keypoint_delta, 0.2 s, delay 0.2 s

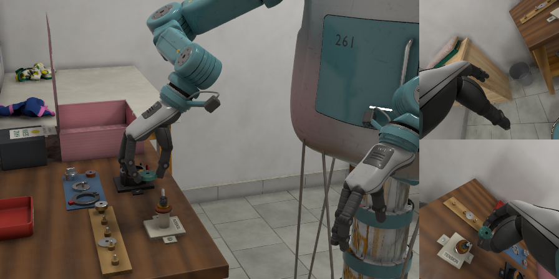R -116 386 917, 0 100 0, -95 0 -30, 27, tips 15 25 124, 24 67 125, 7 68 126. L 241 406 742, 0 100 0, 75 0 66, 96, tips 15 12 123, 21 -106 124, 4 -106 125. Camera 1306, 0 33 94, 100 0 0

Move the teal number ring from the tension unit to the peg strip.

R420542506484501496513501505t501511498i500495499m500493498 L500500500
